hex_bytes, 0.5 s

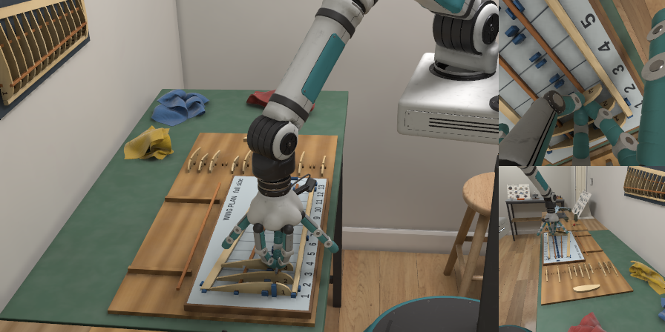R 13 783 1139, 0 100 0, -15 0 -99, 2, tips 0 -8 147, 104 -34 137, 6 7 147, -7 7 148, -102 -33 138. Base. Camera 840, -2 46 89, 100 5 0

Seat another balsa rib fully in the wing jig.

8017FF7D4800800800FFF8007F38007C681282380080080080080080082980780F800800800
